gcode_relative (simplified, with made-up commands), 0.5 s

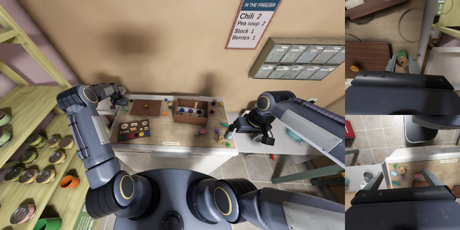R 290 -291 265, 0 0 -100, 0 100 0, 110. L 614 395 49, 14 -1 -99, 11 99 0, 31. Base. Head 2 53. Camera 47 3 737, 60 2 -80, 4 -100 0

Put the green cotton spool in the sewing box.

T2 G91 G1 X-0.6 Y-9.8 Z18.8 A0.0 B0.0 C0.0 S26.5
